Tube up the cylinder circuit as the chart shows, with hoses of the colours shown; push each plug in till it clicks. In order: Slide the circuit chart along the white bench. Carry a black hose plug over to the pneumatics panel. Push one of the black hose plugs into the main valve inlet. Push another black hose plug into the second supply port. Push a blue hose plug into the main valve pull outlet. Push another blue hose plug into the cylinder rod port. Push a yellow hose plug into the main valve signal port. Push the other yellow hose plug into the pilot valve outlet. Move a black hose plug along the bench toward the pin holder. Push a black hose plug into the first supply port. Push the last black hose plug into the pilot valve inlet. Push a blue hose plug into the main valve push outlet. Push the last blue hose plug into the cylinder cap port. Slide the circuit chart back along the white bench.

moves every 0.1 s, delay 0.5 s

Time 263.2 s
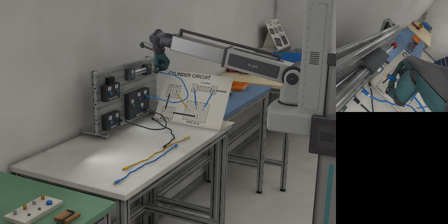C516 R486636928487598486536518592000t518538603i519558603m507533570r492529564l483531556e507586898

hold
hold
hold
hold
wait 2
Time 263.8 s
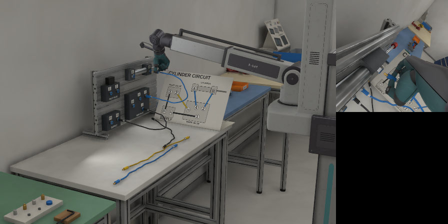C516 R486636928487598486536518592000t518538603i519558603m507533570r492529564l483531556e507586898

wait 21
R500499500501505500500t502516490
R499499499501510501500
R498500499501511501500
R497500499501511501500
R497499499501511502500
R498499499501510502500
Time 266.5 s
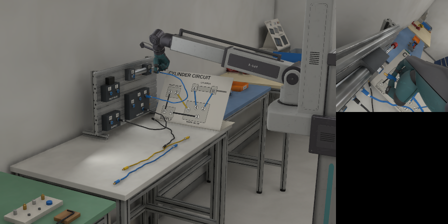C516 R486636928487598486536518592000t518538603i519558603m507533570r492529564l483531556e507586898

R499499500501506501500
hold
hold
hold
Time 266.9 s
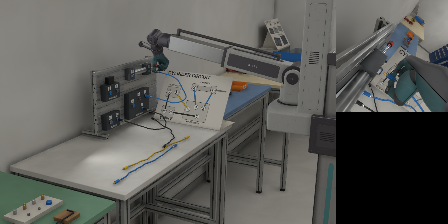C516 R485635928484598490550517585000t518538603i519558603m507533570r492529564l483531556e504586897

hold
hold
hold
hold
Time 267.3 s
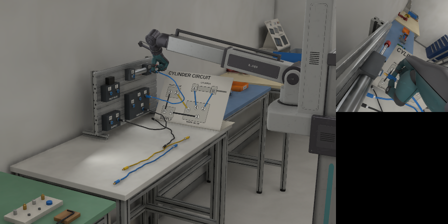C516 R484635927481598493558517580000t518538603i519558603m507533570r492529564l483531556e503586896

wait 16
R500501500
R499501499
R498500500
R498500501
R498500502
R498500502t501516490
hold
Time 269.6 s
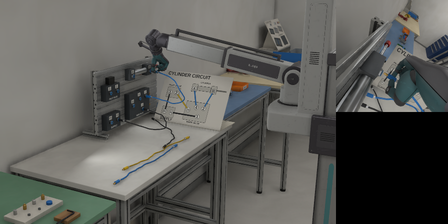C516 R484635927481598493558517580000t518538603i519558603m507533570r492529564l483531556e503586896

R499500502
R498500502
hold
R499500501
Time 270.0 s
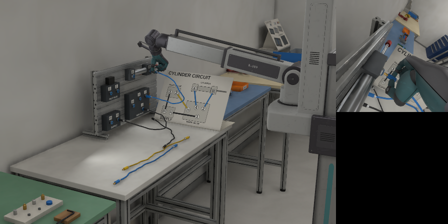C516 R483635927481598493558517580000t518538603i519558603m507533570r492529564l483531556e502586896

hold
hold
hold
Rt501512493
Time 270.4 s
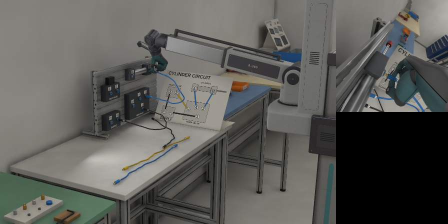C516 R482636928481598493558517580000t517538603i519558603m507533570r492529564l483531556e501586896

hold
hold
hold
hold
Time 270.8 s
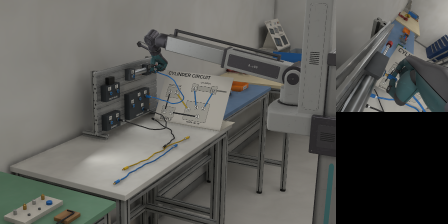C516 R482636928481598493558517580000t517541602i519557603m507533570r492529564l483531556e501586896

hold
hold
hold
Rt502514491
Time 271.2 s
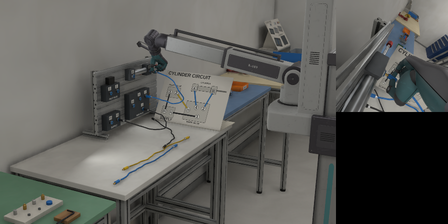C516 R482636928481598493558517580000t517540602i519557603m507533570r492529564l483531556e501586896

hold
hold
hold
hold
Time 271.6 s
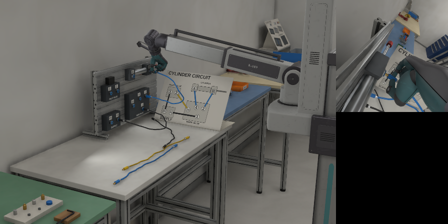C516 R482636928481598493558517580000t517539603i519558603m507533570r492529564l483531556e501586896

hold
hold
hold
hold
hold
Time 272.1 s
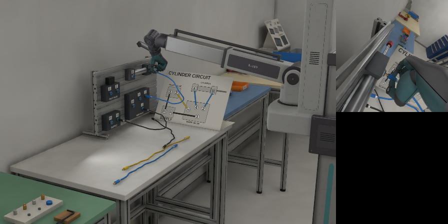C516 R482636928481598493558517580000t517538603i519558604m507533570r492529564l483531556e501586896

R499499502
hold
R499500502
hold
hold
R499500501
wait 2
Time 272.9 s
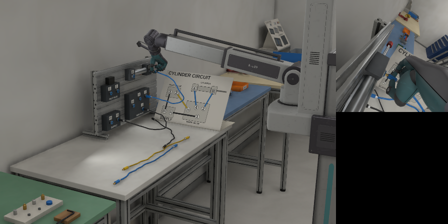C516 R482635928481598493558517580000t517538603i519558604m507533570r492529564l483531556e500586896

hold
hold
hold
hold
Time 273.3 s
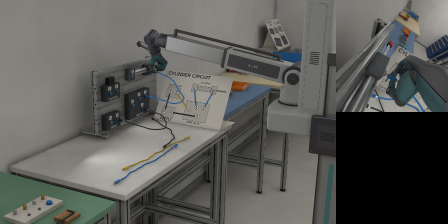C516 R482635928481598493558517580000t517538603i519558604m507533570r492529564l483531556e500586896

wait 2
R499500501501500502500
R499499502502499505500
R499499502503499505500
R499500502503499505500
R498500502502499504500
R498500503501499503500
R497500503
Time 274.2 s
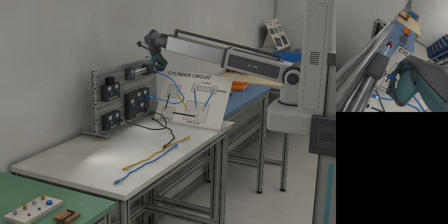C516 R482635928479598494557517580000t517538603i519558604m507533570r492529564l483531556e501586896

Rt504514492i504484488
R497499502
hold
hold
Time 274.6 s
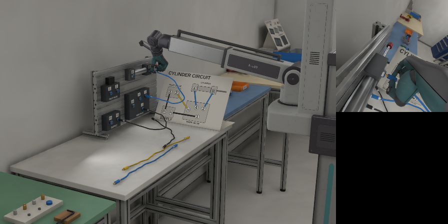C516 R481635928473596497555518582000t516538603i519558604m507533570r492529564l483531556e505587895

hold
hold
hold
hold
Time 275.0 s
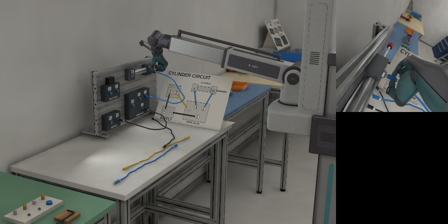C516 R481635929472596497554519582000t517538603i519558604m507533570r492529564l483531556e505587895

hold
R497500503t504519489i505481485
R495499503t504519488i505480483
R495499503t504520488
R495499503i505479483
R494500503
R493500504
R493500504
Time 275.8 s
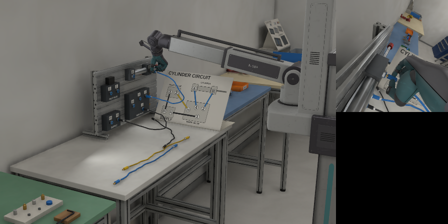C516 R481635929472596497555519582000t516538603i519558604m507533570r492529564l483531556e505587895

R493500504
R493500503
Rt507520486i505480484
hold
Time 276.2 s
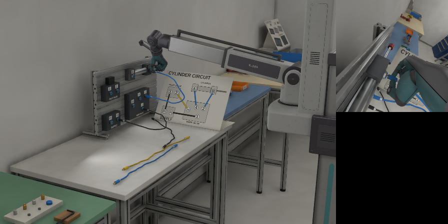C516 R480635929471596497555519582000t515539603i519558604m507533570r492529564l483531556e504587895

hold
hold
hold
hold
R495501502
